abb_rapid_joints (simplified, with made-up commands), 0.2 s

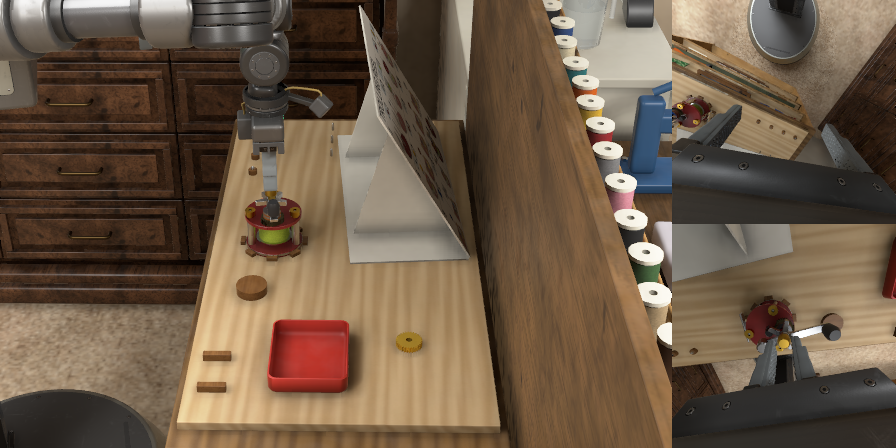R joints 102 34 -116 116 -68 1 -1, 465 -240 1014, 0 0 -100, -15 -99 0, 22. L joints 112 8 -87 142 -76 18 -134, 307 76 1149, 0 0 -100, 0 100 0, 110. Torso joints 844. Base. Camera 243 -1721 1912, 18 82 -55, 98 -22 -1
T_ROB_R: MoveAbsJ [102.2,33.6,-116.2,116.1,-68.2,1.0,-0.9], v10, fine, tool0;
T_ROB_R: g_MoveTo 21.6;
T_ROB_L: MoveAbsJ [112.4,8.3,-87.2,141.6,-75.8,18.2,-133.8], v10, fine, tool0;
T_ROB_L: g_MoveTo 110.0;
Set_torso [844.1];
Set_base [0.0,0.0,0.0];

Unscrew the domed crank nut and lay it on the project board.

T_ROB_R: MoveAbsJ [100.7,34.2,-113.7,116.1,-70.2,0.5,29.3], v50, fine, tool0;
T_ROB_L: MoveAbsJ [112.4,8.3,-87.1,141.6,-75.8,18.3,-133.8], v10, fine, tool0;
Set_base [0.1,0.0,0.0];
